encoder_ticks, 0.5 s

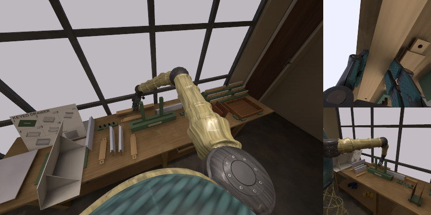R joints 93 35 45 61 -40 -46 -70, 935 -349 888, 12 32 -94, -94 33 0, 45. Torso joints 819. Base. Head -39 43. Camera 116 -53 1672, 57 -45 -69, -62 -78 0
3111,2451,2563,2742,1590,1530,1255,45,819,0,0,2048,1608,2540

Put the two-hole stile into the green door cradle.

3316,2480,2435,2936,1529,1608,1547,35,817,0,0,2048,1608,2540
